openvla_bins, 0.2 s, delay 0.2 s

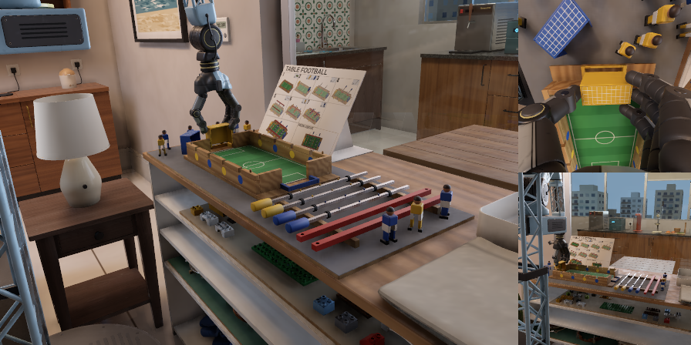R -139 -160 1441, 9 92 37, 87 -25 42, 76, tips 0 -48 176, 30 40 178, 0 51 178, -30 38 177. Base. Camera 420, -6 -94 -32

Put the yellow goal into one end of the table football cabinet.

129 130 128 127 128 128 101 128 128 128 128 128 128 128 128 128 128 128 128 128 128 128
